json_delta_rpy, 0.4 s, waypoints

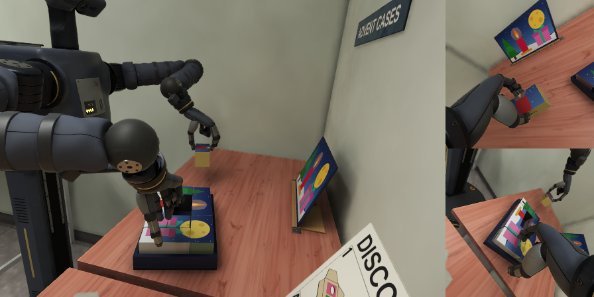R 458 -362 108, 20 2 -98, -18 98 -1, 67, tips 15 6 124, 23 87 125, 6 88 126, -10 41 60, -22 40 55. L 467 73 140, 5 -2 -100, -99 -14 -4, 46, tips 15 -15 124, 24 -76 125, 7 -76 125, -10 -43 56, -22 -42 51. Base. Camera 600 -798 418, -7 95 -31, 99 10 7

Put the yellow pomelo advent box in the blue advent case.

{"right": {"position": {"x": 5.2, "y": -63.0, "z": 9.7}, "rotation": {"roll": -0.8, "pitch": 8.2, "yaw": 1.7}, "grip": 0.70, "thumb": {"thumb_x": 0.1, "thumb_y": -0.5, "thumb_z": 0.0}, "index": {"index_x": 0.0, "index_y": 0.5, "index_z": 0.0}, "middle": {"middle_x": 0.0, "middle_y": 0.3, "middle_z": -0.9}, "ring": {"ring_x": 0.0, "ring_y": 0.6, "ring_z": 4.4}, "little": {"little_x": 0.4, "little_y": 0.2, "little_z": 4.1}}, "left": {"position": {"x": -4.6, "y": -94.8, "z": 1.0}, "rotation": {"roll": -0.8, "pitch": -1.9, "yaw": 0.9}, "grip": 0.32, "thumb": {"thumb_x": 1.0, "thumb_y": -11.8, "thumb_z": -1.1}, "index": {"index_x": -0.4, "index_y": 6.4, "index_z": -0.9}, "middle": {"middle_x": -0.2, "middle_y": 5.7, "middle_z": -1.2}, "ring": {"ring_x": -0.1, "ring_y": -0.2, "ring_z": -0.1}, "little": {"little_x": 0.4, "little_y": 0.0, "little_z": -0.1}}}
